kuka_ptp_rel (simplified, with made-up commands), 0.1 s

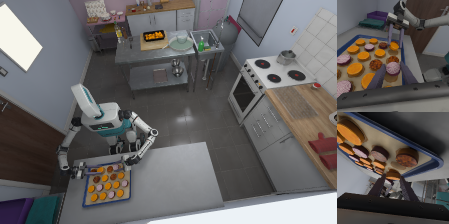R joints 53 40 -42 95 107 -74 113, 490 -51 855, 0 85 -52, -96 -15 -25, 51. L joints 54 46 -44 94 113 -73 -38, 488 89 856, 0 -85 -53, -96 -15 24, 51. Torso joints 198. Base. Camera 832 592 2138, -55 3 -83, 14 99 -5

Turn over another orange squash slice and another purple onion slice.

R: PTP_REL {A1 -0.33, A2 -0.65, A3 1.35, A4 0.14, A5 -0.56, A6 -0.83, A7 -11.87}
R: GRIP(48.1)
L: PTP_REL {A1 0.99, A2 0.26, A3 -0.89, A4 -0.38, A5 1.27, A6 0.35, A7 12.57}
L: GRIP(48.0)
